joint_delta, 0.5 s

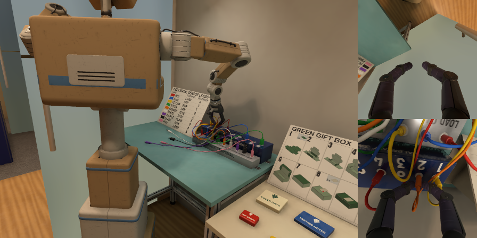R joints 88 67 -122 97 -45 -23 68, 390 -513 955, 29 -19 -94, 66 75 5, 10, tips 0 -12 146, 0 14 147. L joints 120 17 -115 136 -72 -5 130, 342 199 1130, 33 10 -94, -27 96 1, 20, tips 0 18 146, 0 -18 147. Torso joints 666. Base. Camera -833 -297 1352, 96 2 -29, 3 -100 3

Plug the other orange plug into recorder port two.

R500500500500500500500490t500505498i500493498 L500500500500500500500501t500501500i500500499 B500500500
